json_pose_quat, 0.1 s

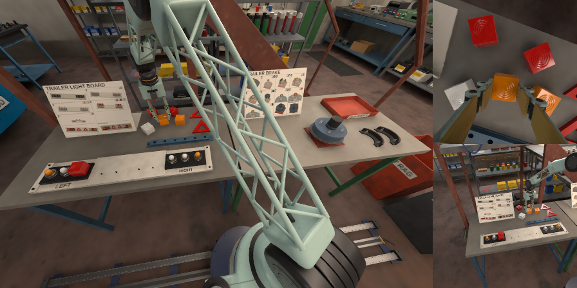R 836 436 59, 0 1 -100, 20 -98 -1, 55. Base. Camera 56 199 675, 63 -9 -77, -15 -99 0
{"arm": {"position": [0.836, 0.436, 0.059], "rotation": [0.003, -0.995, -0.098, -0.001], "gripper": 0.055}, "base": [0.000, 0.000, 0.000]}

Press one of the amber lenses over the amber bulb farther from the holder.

{"arm": {"position": [0.826, 0.449, 0.100], "rotation": [0.003, -0.995, -0.098, 0.000], "gripper": 0.046}}
